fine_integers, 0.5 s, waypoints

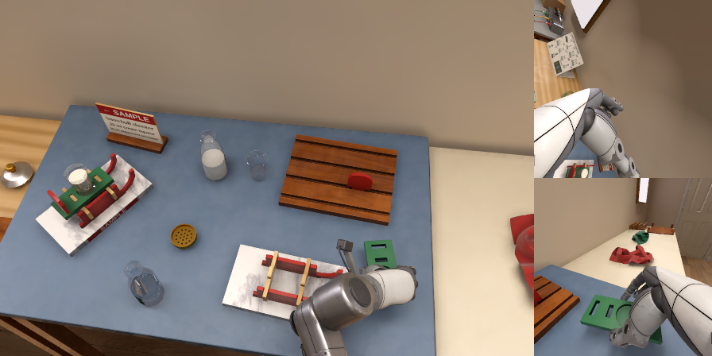R 387 -520 66, 54 -6 -84, -15 -99 -2, 36, tips 12 12 134, 17 81 136, 7 47 70, -11 45 62. L 551 349 654, 58 -80 -17, -72 -60 35, 104, tips 9 10 133, 25 -112 135, 6 -113 135, -11 -113 131. Camera 28 -282 996, 55 -2 -83, -11 -99 -5
38650,-51980,6575,29819,-2304,8872,3566,1232,1223,13370,1715,8090,13559,664,4726,6991,-1066,4471,6199,55101,34937,65373,18584,-5496,13009,10370,877,987,13310,2492,-11248,13484,646,-11252,13532,-1140,-11326,13128

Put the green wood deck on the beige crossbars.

39068,-45721,10326,30789,3555,9173,2092,1312,2750,13275,1830,6668,13316,664,4826,6791,-1066,4629,6036,55099,34921,65387,18585,-5510,13018,10370,877,987,13310,2492,-11248,13484,647,-11252,13532,-1140,-11326,13128
